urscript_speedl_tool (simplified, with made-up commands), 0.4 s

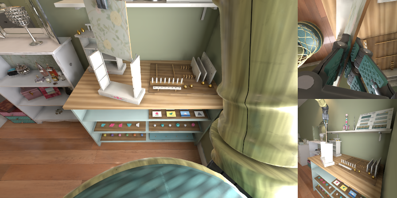R -193 90 644, 2 100 0, 52 -1 85, 4. Base. Camera 615, 0 73 69, 100 0 0

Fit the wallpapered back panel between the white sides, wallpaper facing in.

speedl(in_tool([0.009, 0.050, 0.002, -0.01, 0.03, -0.41]), a=5)
rq_move(255)
set_base([0.000, 0.000, 0.000])
